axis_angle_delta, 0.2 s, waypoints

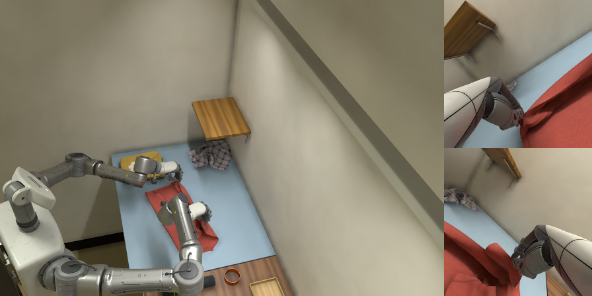R 700 -147 915, 34 -3 -94, 94 -8 34, 0, tips 19 51 131, 24 62 135, 6 59 134, -11 55 132. L 764 150 853, 29 -5 -96, -94 16 -29, 0, tips 19 -53 130, 19 -61 136, 5 -54 133, -11 -53 132. Base. Camera -38 -1057 2435, 49 55 -68, 79 -61 7

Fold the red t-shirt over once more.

right position: -2.4 0.5 -0.6; rotation: -0.17 -0.89 -0.43 3.5; thumb: 0.2 2.3 -1.2; index: -0.3 -2.0 -0.9; middle: 0.0 -0.7 -0.3; ring: 0.0 0.0 0.0
left position: -0.8 0.1 -0.2; rotation: -0.16 -0.99 0.00 2.5; thumb: 0.1 -2.0 -1.1; index: 0.2 2.3 -1.0; middle: 0.0 0.5 -0.3; ring: 0.0 0.0 0.0
base: 0.0 0.0 0.0
